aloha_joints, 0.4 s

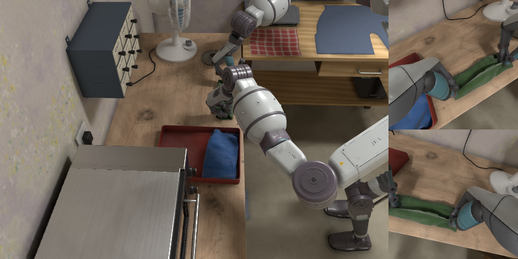R joints 95 59 -79 109 66 -65 66, 702 -226 862, -26 29 -92, 94 -13 -31, 0, tips 20 49 154, 27 64 155, 6 60 154. L joints 88 31 -68 103 57 -81 64, 701 -26 863, -34 -19 -92, -94 12 32, 0, tips 20 -50 154, 31 -63 155, 6 -63 154. Torso joints 436. Base. Camera 700 984 1855, 9 -67 -74, -100 -9 -4
[1.530, 0.545, -1.189, 1.791, 0.986, -1.406, 1.110, 0.00, 0.020, -0.050, 0.154, 0.031, -0.063, 0.155, 0.006, -0.063, 0.154, 1.662, 1.033, -1.384, 1.895, 1.149, -1.134, 1.159, 0.00, 0.020, 0.049, 0.154, 0.027, 0.064, 0.155, 0.006, 0.060, 0.154, 0.436, 0.000, 0.000, 0.000]

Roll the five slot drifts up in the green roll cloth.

[1.535, 0.537, -1.184, 1.761, 1.000, -1.402, 1.089, 0.00, 0.024, -0.075, 0.144, 0.028, -0.046, 0.149, 0.007, -0.057, 0.151, 1.667, 1.017, -1.381, 1.869, 1.162, -1.143, 1.143, 0.00, 0.024, 0.074, 0.144, 0.028, 0.046, 0.148, 0.007, 0.054, 0.151, 0.436, 0.000, 0.000, 0.000]
